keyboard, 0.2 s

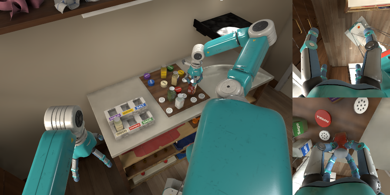R 249 798 822, 0 100 0, 100 0 -4, 28, tips 0 -21 123, 20 0 122, 0 21 122, -21 0 122. L -213 570 255, 0 100 0, 36 0 93, 126, tips 0 73 123, 73 0 123, 0 -73 123, -73 0 123. Base. Camera 1659, -4 75 66, 100 5 0

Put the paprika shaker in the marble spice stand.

R> a1 r12 s1 x15
